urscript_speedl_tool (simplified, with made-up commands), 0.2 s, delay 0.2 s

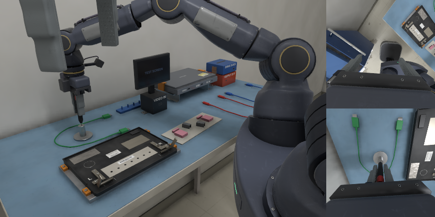R -282 335 760, -2 100 0, 69 2 -72, 18. L -81 44 269, 0 100 0, 21 0 98, 110. Base. Camera 435, -1 40 92, 100 2 0

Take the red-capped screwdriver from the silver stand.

right: speedl(in_tool([-0.003, -0.001, -0.011, 0.00, 0.00, 0.00]), a=5)
right: rq_move(255)
left: speedl(in_tool([0.000, 0.000, 0.000, 0.00, 0.00, 0.00]), a=5)
left: rq_move(0)
set_base([0.000, 0.000, 0.00])
